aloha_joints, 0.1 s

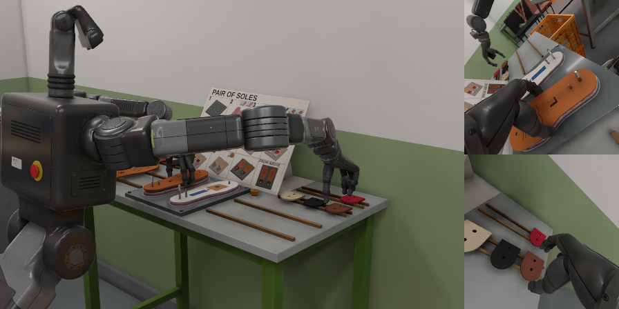R joints 115 59 -121 79 84 -42 30, 617 -426 54, 0 0 -100, 100 -8 0, 75, tips 15 2 124, 23 92 125, 6 92 125, -10 40 66, -21 39 59. L joints 92 40 -91 101 108 -56 -42, 455 59 37, 3 0 -100, 8 100 0, 77, tips 15 -2 125, 24 -93 126, 6 -94 125, -10 -43 56, -22 -41 51. Torso joints 217. Base. Camera -690 -1274 582, 70 67 -26, 69 -72 -1
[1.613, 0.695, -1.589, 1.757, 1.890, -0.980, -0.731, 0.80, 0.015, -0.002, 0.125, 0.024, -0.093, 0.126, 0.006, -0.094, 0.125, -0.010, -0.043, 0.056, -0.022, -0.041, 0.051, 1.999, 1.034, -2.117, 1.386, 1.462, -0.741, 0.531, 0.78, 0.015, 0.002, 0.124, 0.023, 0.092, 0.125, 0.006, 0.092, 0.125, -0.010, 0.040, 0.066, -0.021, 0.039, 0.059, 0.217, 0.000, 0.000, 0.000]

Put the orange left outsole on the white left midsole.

[1.606, 0.694, -1.590, 1.759, 1.883, -0.973, -0.729, 0.64, 0.016, -0.019, 0.125, 0.023, -0.086, 0.126, 0.006, -0.083, 0.124, -0.010, -0.043, 0.056, -0.021, -0.041, 0.051, 1.999, 1.034, -2.117, 1.386, 1.461, -0.741, 0.531, 0.78, 0.015, 0.002, 0.124, 0.023, 0.092, 0.125, 0.006, 0.092, 0.125, -0.010, 0.040, 0.066, -0.021, 0.039, 0.059, 0.217, 0.000, 0.000, 0.000]
